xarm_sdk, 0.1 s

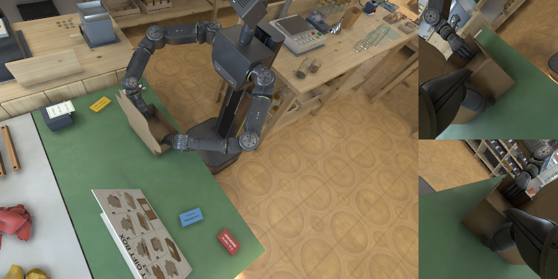R 549 -132 17, 2 -1 -100, -10 100 -2, 5, tips 13 32 103, 18 50 104, 4 50 104, -10 50 101, -24 50 92. L 528 115 18, 3 0 -100, -9 100 -1, 5, tips 13 -33 103, 18 -50 103, 3 -50 104, -10 -53 102, -24 -51 92. Base. Camera 842 604 1036, -43 -34 -84, -79 59 16
right.set_servo_cartesian([548.6, -132.2, 17.4, -179.1, 1.0, -174.3])
right.set_gripper_position(50)
right.move_thumb(12.8, 32.2, 103.2)
right.move_index(17.8, 49.5, 103.7)
right.move_middle(3.8, 49.5, 104.2)
right.move_ring(-10.1, 50.3, 101.2)
right.move_little(-24.1, 49.5, 91.9)
left.set_servo_cartesian([527.5, 114.9, 17.8, -179.7, 1.8, -174.9])
left.set_gripper_position(49)
left.move_thumb(12.6, -32.8, 102.8)
left.move_index(17.7, -49.8, 103.5)
left.move_middle(3.3, -50.2, 103.9)
left.move_ring(-10.2, -52.6, 101.5)
left.move_little(-24.2, -50.6, 91.7)
base.move(0.0, 0.0, 0.0)

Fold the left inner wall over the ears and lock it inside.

right.set_servo_cartesian([551.8, -132.4, 14.6, -179.1, 1.0, -174.3])
right.set_gripper_position(0)
right.move_thumb(14.8, 47.1, 97.1)
right.move_index(17.2, 44.9, 101.8)
right.move_middle(3.9, 45.8, 103.0)
right.move_ring(-10.1, 49.8, 101.4)
right.move_little(-23.0, 48.6, 91.1)
left.set_servo_cartesian([530.6, 114.7, 15.1, -180.0, 1.5, -174.9])
left.set_gripper_position(0)
left.move_thumb(14.6, -47.0, 96.6)
left.move_index(16.7, -45.9, 102.5)
left.move_middle(3.7, -46.2, 102.9)
left.move_ring(-10.2, -52.5, 101.5)
left.move_little(-23.0, -50.3, 91.7)
base.move(-0.1, -0.1, 0.0)
